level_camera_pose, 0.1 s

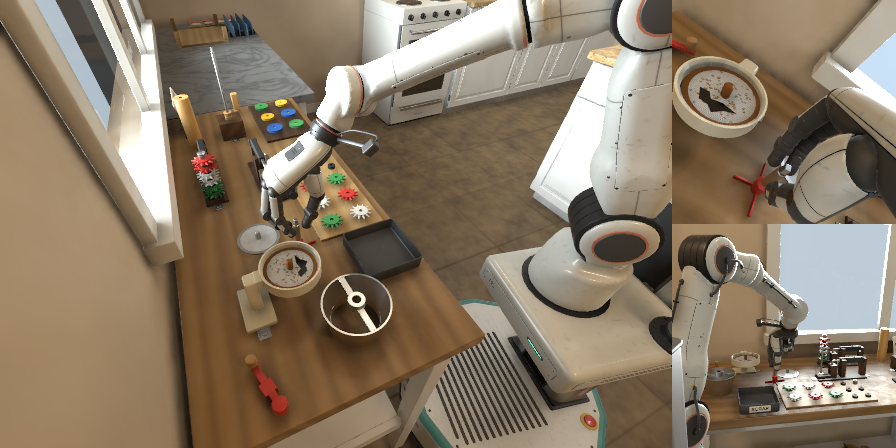R -89 493 509, 0 100 -4, -92 -2 -39, 17, tips 21 48 176, 34 85 178, 9 86 177, -14 57 88, -30 56 81. Camera 1414, -1 70 72, 100 1 0
R478623377500600496408498461017t500500500i500500500m500500500r500500500l500500500

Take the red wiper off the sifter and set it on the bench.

R478622377500600496408498461025t500496500i500504500m500503500r500500504l500499503
